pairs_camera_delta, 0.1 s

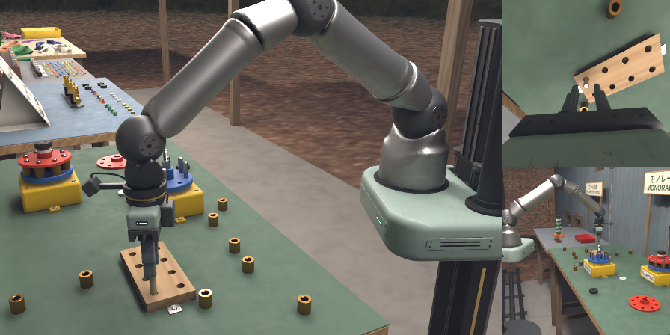R -173 166 828, 0 94 35, -7 -35 93, 28. Base. Camera 527, 0 -94 -35

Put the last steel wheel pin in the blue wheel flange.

position x=-1 y=+14 z=+5
